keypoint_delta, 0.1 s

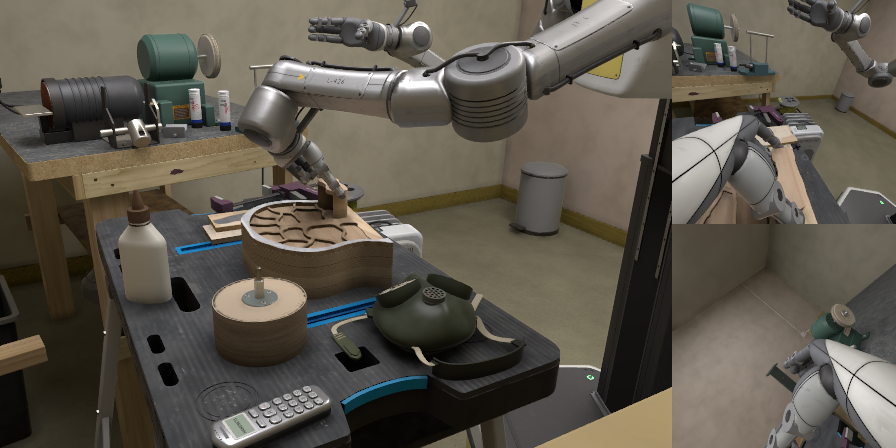R 1 53 1388, -50 -1 -86, -86 -11 50, 104, tips 9 -10 133, 25 112 135, 7 113 135, -11 113 131. L -8 321 1054, 63 76 19, 36 -6 -93, 58, tips 10 0 135, 17 -100 136, 7 -49 67, -11 -46 60. Camera 458, 0 36 93, 100 0 0

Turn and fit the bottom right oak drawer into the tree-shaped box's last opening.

R500500500500500500500500500 L501512500494501515505499487t498485501i500515501m500500500r500500500
